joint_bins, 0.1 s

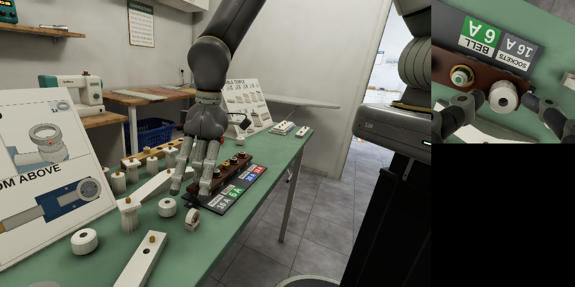R joints 19 33 -2 117 -7 33 -92, 504 -167 76, 1 0 -100, 48 88 0, 47, tips 0 -36 176, 30 125 157, 0 34 178, -30 125 157. Torso joints 840. Base. Camera 637 325 340, -29 -89 -34, -96 28 7

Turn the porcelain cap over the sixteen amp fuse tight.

133 127 134 129 121 128 94 78 128 128 128 128 128 128 128 128 128 128 128 128 127 128 128 128
